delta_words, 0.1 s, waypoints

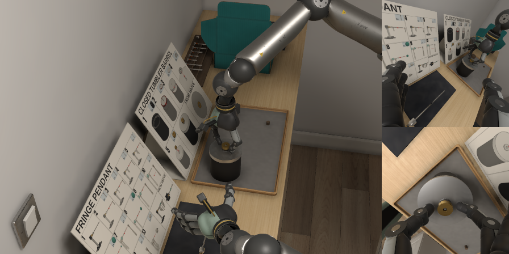R 74 1122 1267, 1 100 0, -66 0 75, 36, tips 0 -28 145, 23 102 129, 0 26 146, -23 102 129. L 3 1007 915, -29 36 88, 86 -30 41, 126, tips 0 76 145, 23 -74 147, 0 -74 147, -23 -74 147. Base. Camera 1249, -2 64 77, 100 3 0

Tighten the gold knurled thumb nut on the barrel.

R up 2 away 1 cw 1 close 3t500502500i500498501m500497500r500500500 L right 0 tipaway 0 B499500500
